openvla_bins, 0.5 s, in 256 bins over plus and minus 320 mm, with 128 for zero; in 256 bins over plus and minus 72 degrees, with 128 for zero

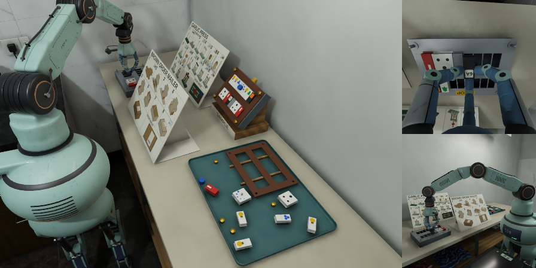R -373 -335 1510, -3 77 64, 6 -63 77, 20, tips 0 -18 146, 16 10 146, -14 9 145. Base. Camera 792, 0 -77 -64

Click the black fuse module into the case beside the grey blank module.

128 133 132 128 129 128 9 128 128 128 128 128 128 127 128 128 128 128 128
